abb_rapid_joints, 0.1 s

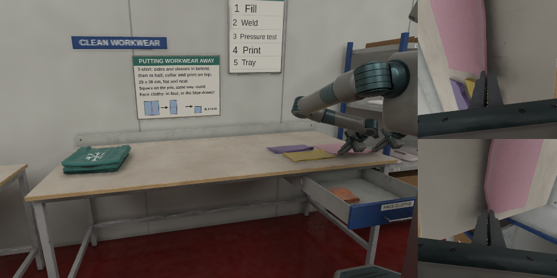R joints 57 60 -102 135 3 -73 5, 522 -285 827, 70 1 -72, 72 0 70, 3. L joints 72 5 -115 117 24 -99 32, 521 -44 826, 69 1 -72, -72 -1 -69, 3. Torso joints 743. Base. Camera -725 997 1285, 95 -19 -24, -20 -98 -2
T_ROB_R: MoveAbsJ [57.3,60.5,-101.7,134.5,2.8,-73.0,4.9], vmax, fine, tool0;
T_ROB_R: g_MoveTo 3.1;
T_ROB_L: MoveAbsJ [72.0,5.4,-115.4,117.3,23.5,-99.3,32.0], vmax, fine, tool0;
T_ROB_L: g_MoveTo 3.2;
Set_torso [742.8];
Set_base [0.0,0.0,0.0];

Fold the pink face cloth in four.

T_ROB_R: MoveAbsJ [57.3,60.5,-101.7,134.5,2.8,-73.1,5.0], vmax, fine, tool0;
T_ROB_R: g_MoveTo 3.9;
T_ROB_L: MoveAbsJ [72.0,5.3,-115.6,117.3,23.1,-99.6,32.2], vmax, fine, tool0;
T_ROB_L: g_MoveTo 4.0;
